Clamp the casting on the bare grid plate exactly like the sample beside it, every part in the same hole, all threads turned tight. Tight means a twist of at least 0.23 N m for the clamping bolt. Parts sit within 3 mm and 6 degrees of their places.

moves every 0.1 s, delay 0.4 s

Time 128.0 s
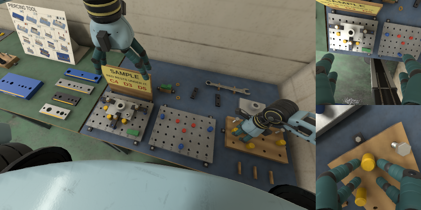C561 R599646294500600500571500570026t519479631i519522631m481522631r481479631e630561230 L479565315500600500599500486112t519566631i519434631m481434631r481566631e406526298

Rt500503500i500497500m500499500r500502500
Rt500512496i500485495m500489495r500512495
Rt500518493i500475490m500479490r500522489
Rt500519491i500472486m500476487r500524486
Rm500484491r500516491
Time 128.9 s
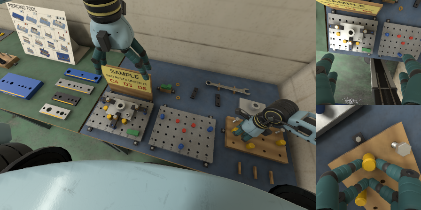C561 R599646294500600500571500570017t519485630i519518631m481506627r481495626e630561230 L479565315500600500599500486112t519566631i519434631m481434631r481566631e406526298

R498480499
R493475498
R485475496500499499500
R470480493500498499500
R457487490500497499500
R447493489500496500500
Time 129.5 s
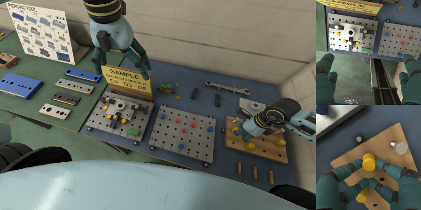C561 R599643294500600500571500570017t519485630i519518630m481506627r481495627e630559230 L479565315500600500599500486112t519566631i519434631m481434631r481566631e406526298

R443497488500495500500
R442499488500495500500t500516493i500473487m500486492r500514492
R442500488501496500500
R442500487501496500500
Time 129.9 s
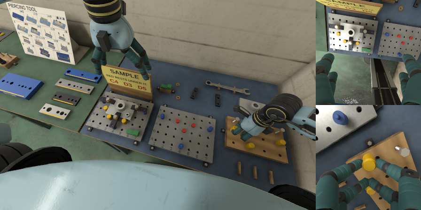C561 R590636292501600501570499572017t519485630i519518630m481506627r481495627e630559230 L479565315500600500599500486112t519566631i519434631m481434631r481566631e406526298

R443501487501496500500
R447504488500496500500
R453508490500496500500
R466511492
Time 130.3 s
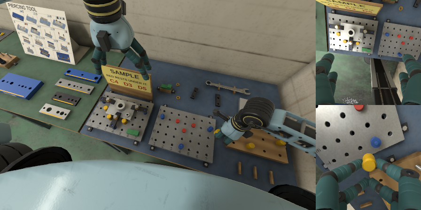C561 R570635288501600501566498576017t519485630i519518630m481506627r481495627e627571238 L479565315500600500599500486112t519566631i519434631m481434631r481566631e407526298

R479512494
R490509497501499501500
hold
hold
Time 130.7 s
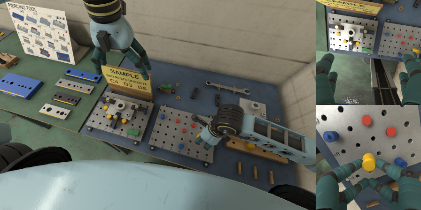C561 R551637284502600502562498579017t519485630i519518630m481506627r481495627e618584248 L479565315500600500599500486112t519566631i519434631m481434631r481566631e407526298

hold
hold
R500500498
R499501498
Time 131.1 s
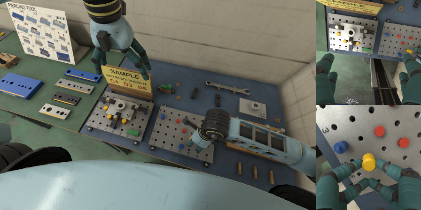C561 R545640283501600502561497579017t519485630i519518630m481506627r481495627e614588250 L479565315500600500599500486112t519566631i519434631m481434631r481566631e407526298

R499503497501500499500
R499505498
R500505498501500499500
R500505499
R500505499
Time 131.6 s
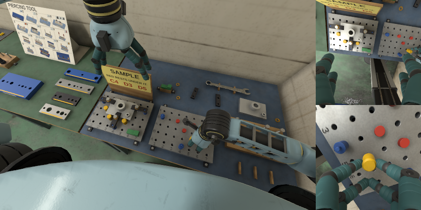C561 R545641283501600502561497580017t519485630i519518630m481506627r481495627e614588250 L479565315500600500599500486112t519566631i519434631m481434631r481566631e407526298

R500506499
R500505499
R500505499
R500505499
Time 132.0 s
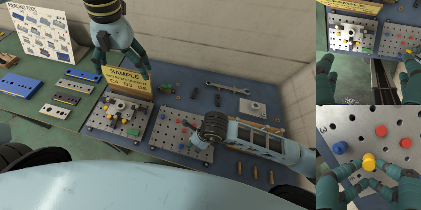C561 R545643283502600503560496580017t519485630i519518630m481506627r481495627e614589250 L479565315500600500599500486112t519566631i519434631m481434631r481566631e407526298

R500505499t500515494i500472486
R500505499
hold
hold
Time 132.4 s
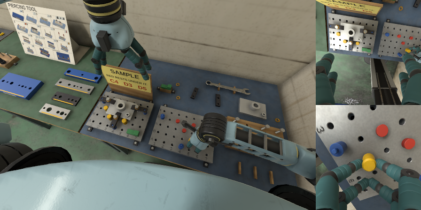C561 R545645283502600503561496579017t519485630i519518630m481506627r481495627e614590249 L479565315500600500599500486112t519566631i519434631m481434631r481566631e407526298

hold
Rt500508498i500485495m500493497r500507497
Rt500501500i500499500m500501500r500501500
Rt500498500i500502500m500502500r500498500
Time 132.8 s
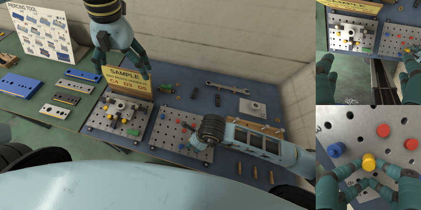C561 R545647283502600503561496580017t519485630i519518630m481506627r481495627e613590249 L479565315500600500599500486112t519566631i519434631m481434631r481566631e407526298

R499501499t500496500i500504500m500504500r500496500
Rt500492500i500507500m500510501r500488501
Rt500492501i500508500m500513503r500486503
Rt500495500i500504500m500512503r500487503
Ri500499500m500509502r500491502
R500494499i500498500
R501485499m500503501r500497501
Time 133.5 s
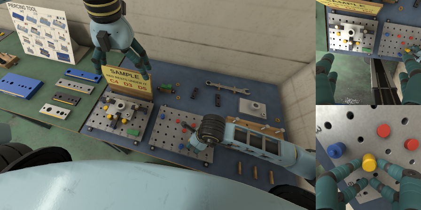C561 R545647283502600503561496580026t519480630i519522631m481510628r481490628e613590249 L479565315500600500599500486112t519566631i519434631m481434631r481566631e407526298

R508477500500502500500r500498501
R521474503500506500500
R537479505499510500500m500501500
R551487507499514500500
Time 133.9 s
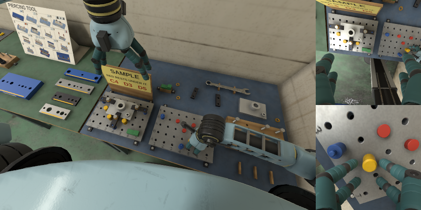C561 R545647283502600503560496580034t519475631i519525631m481522630r481478630e613590249 L479565315500600500599500486112t519566631i519434631m481434631r481566631e407526298

R559494505499516501500
R562497503499518501500
R563498498499518501500
R563497494499518500500
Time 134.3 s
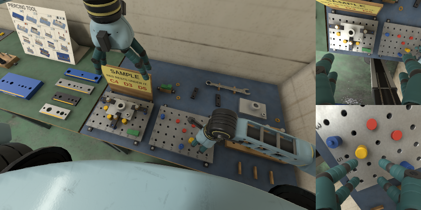C561 R552638284502600503565496576033t519475631i519525631m481524631r481476631e619584247 L479565315500600500599500486112t519566631i519434631m481434631r481566631e407526298

R562497489500518500500
R561497485500518500500
R558499481500517500500
R555500479499516501500
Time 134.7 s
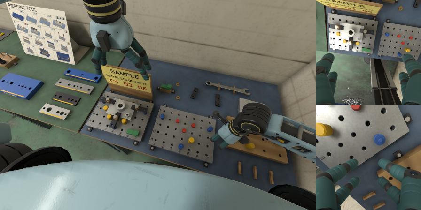C561 R573637285501600501580498560033t519475631i519525631m481525631r481476631e628567234 L479565315500600500599500486112t519566631i519434631m481434631r481566631e406526298

R545504480499513501500
R532509485500509500500
R518510491500505499500
hold
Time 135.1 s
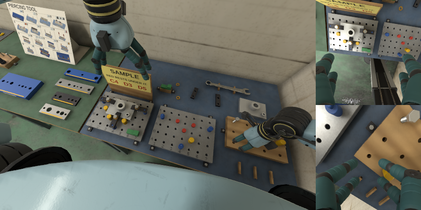C561 R595636281501600501591499541033t519475631i519525631m481525631r481476631e631547222 L479565315500600500599500486112t519566631i519434631m481434631r481566631e406526298

R502502498500501500500
hold
hold
hold
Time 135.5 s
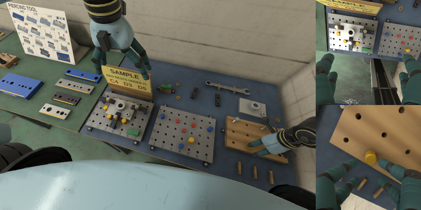C561 R608639276500600500596500529033t519475631i519525631m481525631r481476631e629538218 L479565315500600500599500486112t519566631i519434631m481434631r481566631e406526298

R498506499
R498512499
R499516499
R499515499
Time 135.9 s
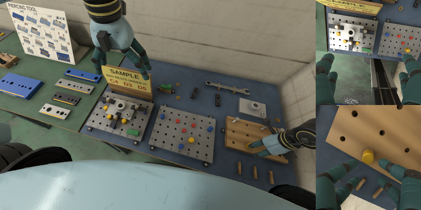C561 R609640275500600500596500528033t519475631i519525631m481525631r481476631e629538218 L479565315500600500599500486112t519566631i519434631m481434631r481566631e407526298

R499510499
hold
R499501499500500499500
hold
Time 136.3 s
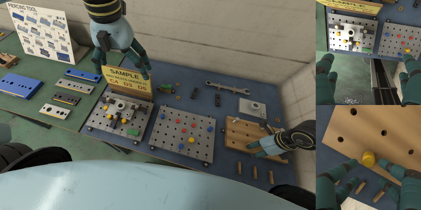C561 R609644275500600500596500528033t519475631i519525631m481525631r481476631e630541219 L479565315500600500599500486112t519566631i519434631m481434631r481566631e406526298

hold
Rt500505501i500494500m500494500r500506500
Rt500511501i500489500m500489500r500511500
Rr500506500
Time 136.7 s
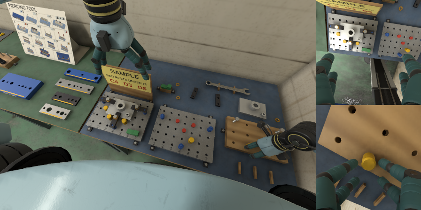C561 R609646275500600500596500528033t519475631i519525631m481525631r481476631e630543220 L479565315500600500599500486112t519566631i519434631m481434631r481566631e406526298

Rt500506500i500495500m500495500r500506500
Rt500504498i500495498m500497498r500505498
Rt500510496i500485494m500489495r500514495
Rt500515493i500477489m500481491r500520490
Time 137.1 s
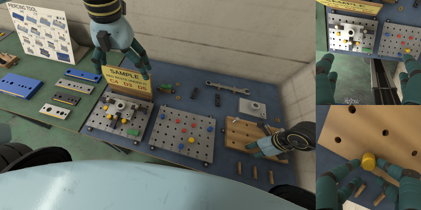C561 R609646275500600500596500528021t519482632i519519631m481518631r481482631e630543220 L479565315500600500599500486112t519566631i519434631m481434631r481566631e406526298

Ri500478490m500484493r500516492
R499497499r500510495
R499488499t500514495i500479491m500491496
R498479500i500478491
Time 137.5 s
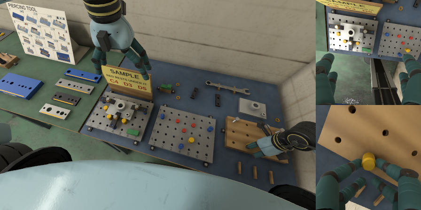C561 R609646275500600500596500528018t519484631i519518631m481510629r481491629e630543220 L479565315500600500599500486112t519566631i519434631m481434631r481566631e407526298

R491474502
R480474504
R464480509
R451487512t500513495i500480491m500492496r500508496
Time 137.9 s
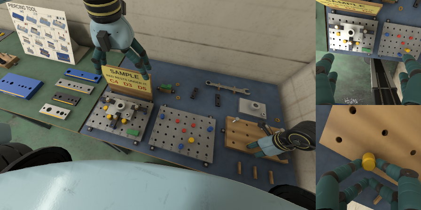C561 R609644275500600500596500528017t519484631i519518631m481506627r481495627e630542219 L479565315500600500599500486112t519566631i519434631m481434631r481566631e406526298

R442494515i500480492m500493497r500507497
R439498515t500512495
R439499516501500499500
R439500515
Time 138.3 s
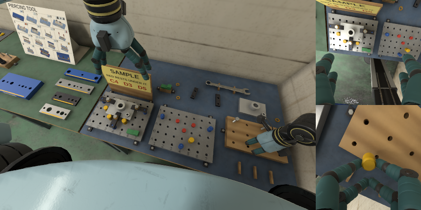C561 R601636277500600500596500528017t519484631i519518631m481506627r481495627e630540219 L479565315500600500599500486112t519566631i519434631m481434631r481566631e407526298

R438499515
R438500515
R438500515e466553549
R438500515
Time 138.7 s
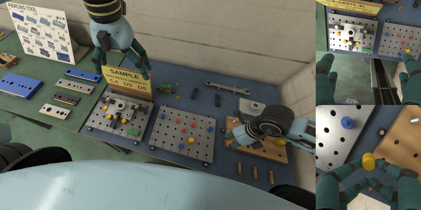C561 R579635283501600500596499528017t519484631i519518631m481506627r481494627e630558228 L479565315500600500599500486112t519566631i519434631m481434631r481566631e406526298

R438499515
R438499515e453528548
R438499515501500500500e452516549
R439500514e454505549
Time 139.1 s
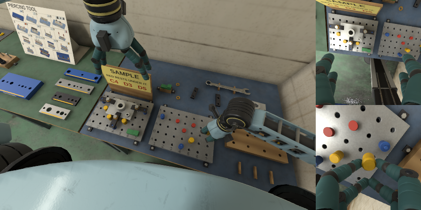C561 R558635289502600500596498528017t519484631i519518631m481506627r481494627e622580243 L479564315500600500599500486112t519566631i519434631m481434631r481566631e407526298

R443504514501500500500e455501543
R449507512e460495537
R462511509e470496525
R477512505
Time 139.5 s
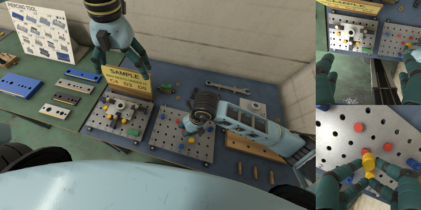C561 R536635294502600500596498528017t519484631i519518631m481506627r481494627e605591261 L479564315500600500599500486112t519566631i519434631m481434631r481566631e407526298

R490510502501500501500
hold
hold
hold
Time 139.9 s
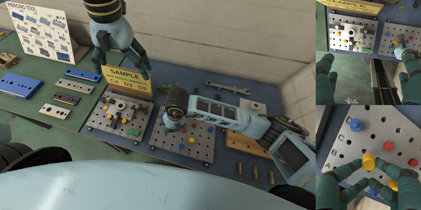C561 R519639299504600500596497528017t519484631i519518631m481506627r481494627e591591275 L479565314500600500599500486112t519566631i519434631m481434631r481566631e407526298

hold
hold
hold
hold
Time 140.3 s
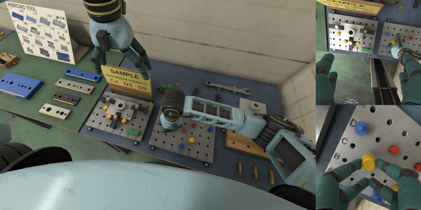C561 R517640299503600501596497528017t519484631i519518631m481506627r481494627e588591276 L479564314500600500599500486112t519566631i519434631m481434631r481566631e407526298

R501499498
hold
hold
R501500499
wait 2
R500500499
R500502498501500500500
R500504498502500501500
R500505498
R500505498
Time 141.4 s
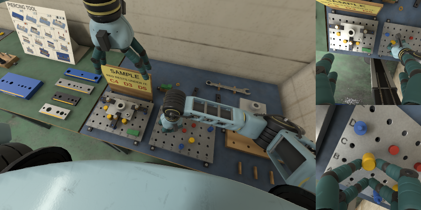C561 R517641299503600501596497528017t519484631i519518631m481506627r481494627e589591276 L479564314500600500599500486112t519566631i519434631m481434631r481566631e407526298

R501505499
R501505499
R501505499
R500505499
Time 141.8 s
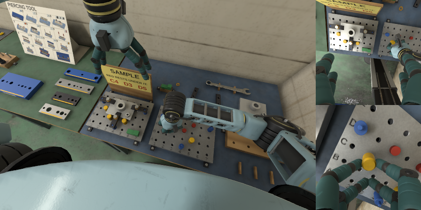C561 R517642299502600502596497528017t519484631i519518631m481506627r481494627e589591275 L479564314500600500599500486112t519566631i519434631m481434631r481566631e407526298

R500505499
R500505499
R500505499
R501504499
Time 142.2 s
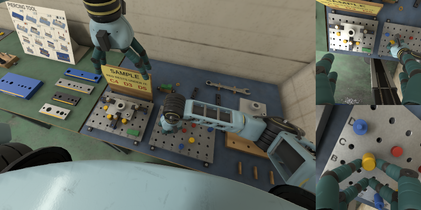C561 R517644299502600502596497528017t519484631i519518631m481506627r481494627e589592275 L479564314500600500599500486112t519566631i519434631m481434631r481566631e407526298

hold
hold
R500501499t500509498i500484494m500494498r500506498
Rt500503499i500494498m500498499r500502499
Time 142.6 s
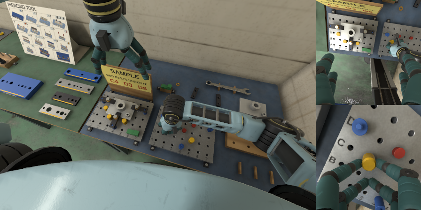C561 R517646299502600502596498528017t519484631i519518631m481506627r481494627e589592274 L479564315500600500599500486112t519566631i519434631m481434631r481566631e407526298

Rt500499500i500501500m500501500r500499500
Rt500497500i500503500m500503500r500497500
Rt500495500i500505500m500505500r500495500
Rt500491500i500508500m500512502r500487502
Rt500494500i500506500m500513503r500486503
Rt500497500i500502500m500511503r500488503
Ri500499500m500507502r500492502
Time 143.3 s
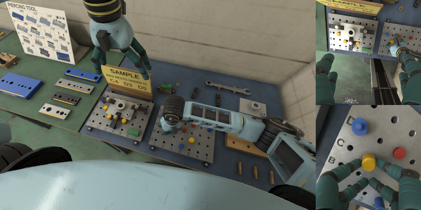C561 R517647299502600503596498528022t519482631i519520631m481508628r481492628e589593274 L479564315500600500599500486112t519566631i519434631m481434631r481566631e407526298

Rm500504501
R501498499m500503500
R501489499
R504480498
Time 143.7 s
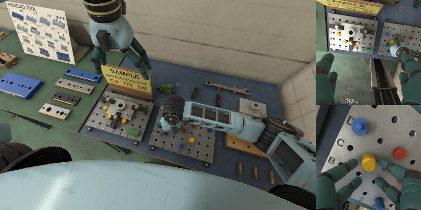C561 R517647299502600502596498528034t519475631i519526631m481521631r481479631e589593274 L479564315500600500599500486112t519566631i519434631m481434631r481566631e407526298

R516475496500502500500
R532477494500505500500
R548484491499507500500
R559491490499508500500
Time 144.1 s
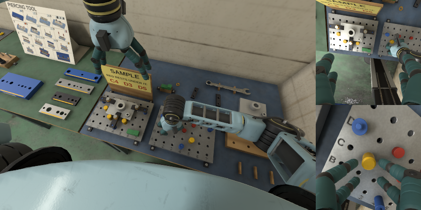C561 R517645299502600502596498528033t519475631i519525631m481524631r481476631e589592274 L479564315500600500599500486112t519566631i519434631m481434631r481566631e407526298

R564496488499509500500
R565498488499509500500
R565499488499509499500
R565499489499509499500
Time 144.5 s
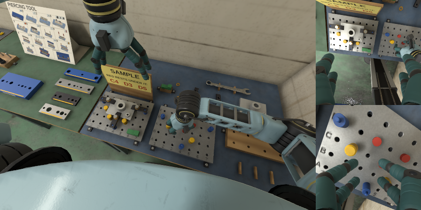C561 R529638297501600502597498522033t519475631i519525631m481524631r481476631e598589271 L479564314500600500599500486112t519566631i519434631m481434631r481566631e407526298

R564499489499510499500
R564499489500510500500
R564499488500509500500
R564498489500509500500
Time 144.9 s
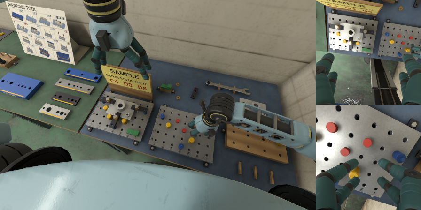C561 R552637293501600502599499512033t519475631i519525631m481524631r481476631e616581257 L479564315500600500599500486112t519566631i519434631m481434631r481566631e407526298

R564498489499509500500
R564498489499509500500
R563499489499509500500
R563498490500509499500
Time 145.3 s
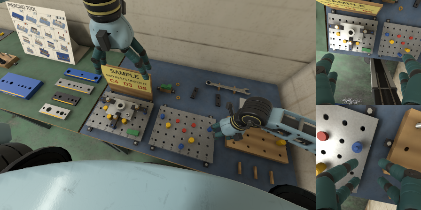C561 R575637290501600501600499500033t519475631i519525631m481524631r481476631e628567239 L479564315500600500599500486112t519566631i519434631m481434631r481566631e407526298

R564498489500510499500
R564498489500510500500
R564498489500509500500
R563499489500509500500
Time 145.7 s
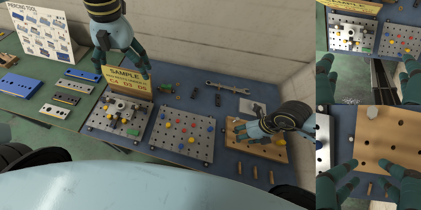C561 R598636286500600500599500489033t519475631i519525631m481524631r481476631e631552225 L479564315500600500599500486112t519566631i519434631m481434631r481566631e407526298

R560501490500509499500
R555503490500508499500
R543507492500506499500
R529509494500504499500
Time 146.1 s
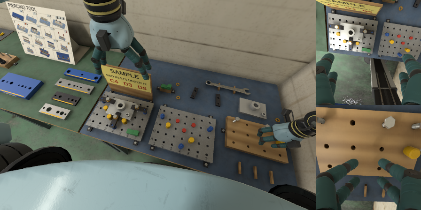C561 R622636283500600500597500477033t519475631i519525631m481524631r481476631e630543218 L479564315500600500599500486112t519566631i519434631m481434631r481566631e406526298

R514507497
hold
R500500499
hold
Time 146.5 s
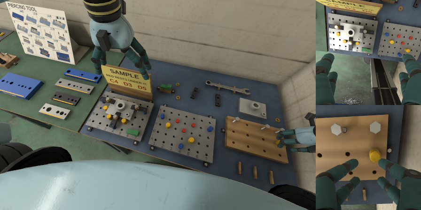C561 R640638280500600500595500468033t519475631i519525631m481524631r481476631e629541216 L479564315500600500599500486112t519566631i519434631m481434631r481566631e406526298

R499500499500500500500
hold
hold
hold
hold
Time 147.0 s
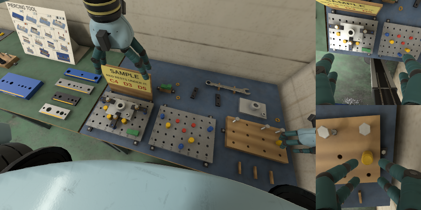C561 R643639279500600500594500467033t519475631i519525631m481524631r481476631e630542217 L479564315500600500599500486112t519566631i519434631m481434631r481566631e406526298

R497498500
hold
R497498500
hold
hold
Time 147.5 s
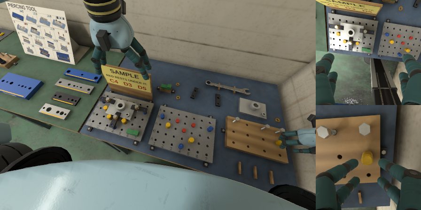C561 R643639279500600500594500467033t519475631i519525631m481524631r481476631e630542217 L479564315500600500599500486112t519566631i519434631m481434631r481566631e406526298

hold
R499506498
R499513497
R499517497
R499515497
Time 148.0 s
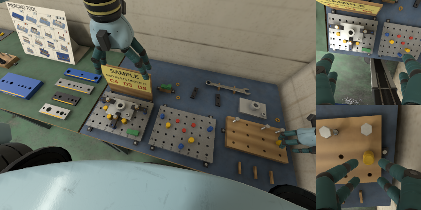C561 R642639280500600500594500467033t519475631i519525631m481524631r481476631e629542217 L479564315500600500599500486112t519566631i519434631m481434631r481566631e406526298

R499510499
R498504499
hold
hold
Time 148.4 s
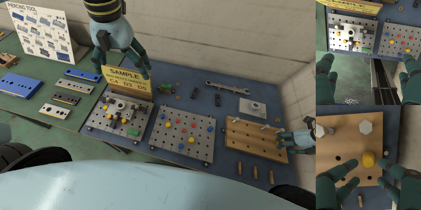C561 R642644279500600500594500467033t519475631i519525631m481524631r481476631e630544218 L479564315500600500599500486112t519566631i519434631m481434631r481566631e406526298

hold
Rt500506500i500493500m500495500r500506500
Rt500511500i500489500m500489500
Rt500508500i500494500
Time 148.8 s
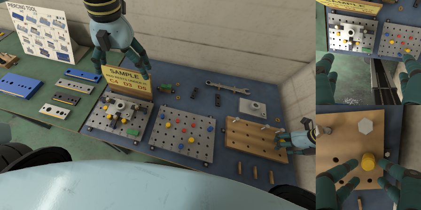C561 R642646279500600500594500467033t519475631i519525631m481524631r481476631e630545219 L479564315500600500599500486112t519566631i519434631m481434631r481566631e406526298

Rt500505500i500494500m500495500r500506500
Rt500502499i500496499r500502499
Rt500509497i500486495m500491496r500512496
Rt500515493i500476489m500481491r500520491
Rt500517492i500473487m500479489r500522489
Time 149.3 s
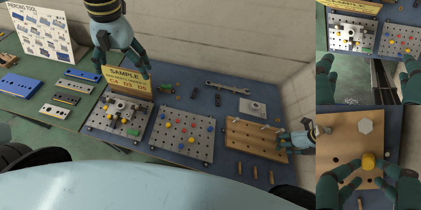C561 R642646279500600500594500467020t519482632i519519632m481517631r481481631e630545219 L479564315500600500599500486112t519566631i519434631m481434631r481566631e406526298

Rt500517493m500485493r500515493
Rt500516494i500475489m500489495r500511495
R499497499t500515494
R499489499m500490495r500510495
